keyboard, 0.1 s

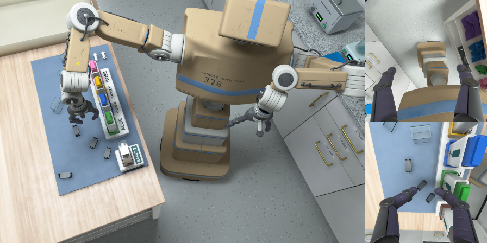R -296 1098 467, 1 100 1, 93 -1 38, 36, tips 0 -27 146, 0 26 147. L 349 959 403, 0 100 0, -100 0 9, 126, tips 0 75 146, 0 -74 147. Base. Camera 1269, 9 91 40, 100 -10 0

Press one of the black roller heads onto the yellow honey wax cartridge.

R> a16 f16 w1
